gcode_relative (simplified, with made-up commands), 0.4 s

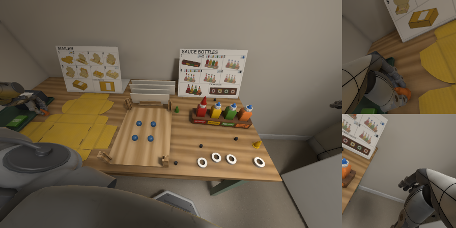R 538 -438 248, 0 0 -100, 100 0 0, 104, tips 9 -10 133, 25 112 135, 6 113 135, -11 113 131. L 314 909 30, -1 0 -100, -76 -65 0, 16, tips 16 -33 134, 26 -63 136, 7 -67 135, -11 -44 71. Base. Camera 127 27 531, 63 22 -75, 33 -94 0

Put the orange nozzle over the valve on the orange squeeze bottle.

T2 G91 G1 X0.0 Y0.0 Z0.0 A0.0 B0.0 C0.0 S0.0
T2 M100 (thumb) 0.3 -3.9 -0.6
T2 M100 (index) -0.9 2.8 -0.7
T2 M100 (middle) 0.1 1.3 -0.6
